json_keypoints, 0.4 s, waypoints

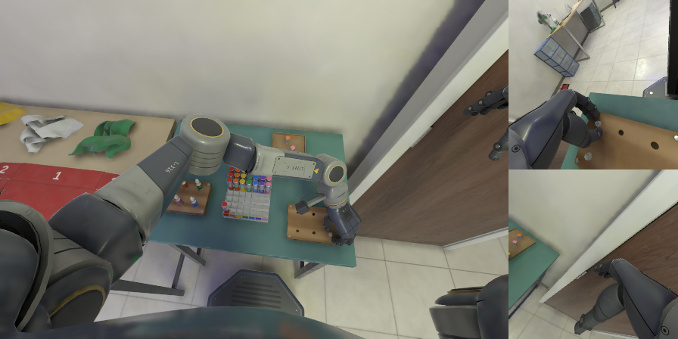R 452 -421 1210, 0 0 -100, 100 0 0, 96, tips 15 -12 123, 21 106 124, 4 106 125, -13 107 122, -28 104 102. L 304 -205 889, 0 0 -100, 72 70 0, 19, tips 15 -30 124, 24 -64 126, 6 -64 125, -10 -40 66, -21 -39 59. Base. Head 7 59. Camera 101 5 1555, 51 6 -86, 12 -99 0
{"right": {"points": [451.9, -421.1, 1330.3, 393.6, -420.8, 1210.4, 509.6, -420.8, 1210.2], "thumb": [14.9, -12.0, 123.1], "index": [21.1, 105.6, 124.2], "middle": [3.9, 106.3, 125.3], "ring": [-12.5, 106.7, 121.6], "little": [-28.1, 104.4, 102.2]}, "left": {"points": [303.6, -205.1, 1008.8, 317.7, -191.2, 888.9, 289.4, -218.7, 888.8], "thumb": [14.7, -29.7, 124.2], "index": [24.1, -63.8, 125.8], "middle": [5.9, -64.4, 125.2], "ring": [-9.7, -40.4, 65.7], "little": [-21.2, -38.7, 59.4]}, "base": [0.0, 0.0, 0.000], "head": [0.118, 1.028]}

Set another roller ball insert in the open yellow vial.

{"right": {"points": [452.1, -420.4, 1330.4, 393.9, -420.1, 1210.5, 509.9, -420.2, 1210.3]}, "left": {"points": [302.8, -205.4, 1006.5, 312.8, -196.2, 886.6, 294.1, -214.5, 886.5], "thumb": [14.7, -36.4, 124.3], "index": [24.2, -55.4, 125.1], "middle": [5.9, -56.3, 125.3], "ring": [-9.7, -40.4, 65.3], "little": [-20.4, -38.8, 58.6]}, "base": [-0.3, 0.1, 0.000]}
